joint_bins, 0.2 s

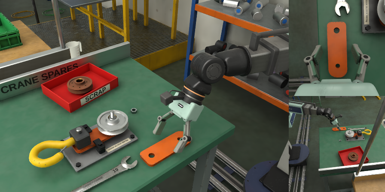R joints 20 88 45 45 13 -57 156, 690 -190 32, 55 0 -84, 0 -100 0, 76. Torso joints 603. Base. Camera 1075 203 581, -49 -64 -59, -79 61 0

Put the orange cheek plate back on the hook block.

128 125 128 128 128 131 127 201 128 128 128 128
